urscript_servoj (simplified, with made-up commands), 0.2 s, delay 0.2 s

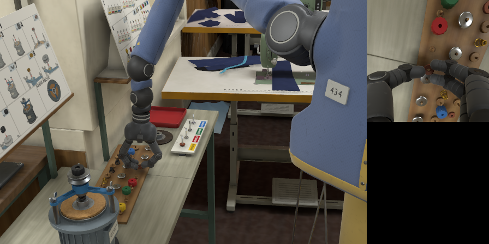R joints 31 114 -84 121 -29 -6 136, 270 -743 34, 12 0 -99, 76 -64 10, 8, tips 0 -16 159, 15 14 161, -15 15 160. Torso joints 746. Base. Camera 1062 539 936, -55 -71 -44, -78 63 -4
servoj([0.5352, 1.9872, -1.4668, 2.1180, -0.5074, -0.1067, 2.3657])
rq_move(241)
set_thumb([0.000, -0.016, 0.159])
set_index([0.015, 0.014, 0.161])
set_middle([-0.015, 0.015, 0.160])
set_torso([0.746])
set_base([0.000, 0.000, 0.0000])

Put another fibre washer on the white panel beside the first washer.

servoj([0.5095, 2.1124, -1.6138, 2.1174, -0.3463, 0.0096, 1.9911])
rq_move(255)
set_thumb([0.000, -0.014, 0.157])
set_index([0.015, 0.011, 0.159])
set_middle([-0.015, 0.013, 0.159])
set_base([0.000, 0.000, 0.0001])
